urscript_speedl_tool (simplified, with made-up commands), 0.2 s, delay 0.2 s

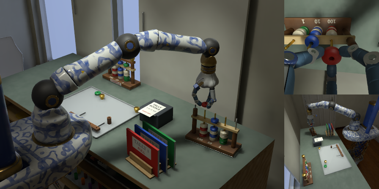R 255 838 1430, 0 100 0, -40 0 92, 27, tips 0 -22 146, 19 11 146, -18 11 146. Base. Camera 1029, -1 49 87, 100 1 0

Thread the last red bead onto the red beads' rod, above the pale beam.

speedl(in_tool([-0.003, 0.000, 0.060, 0.00, 0.00, 0.00]), a=5)
rq_move(232)
set_thumb([0.000, 0.000, 0.000])
set_index([0.000, 0.000, 0.000])
set_middle([0.000, 0.000, 0.000])
set_base([0.000, 0.000, 0.00])
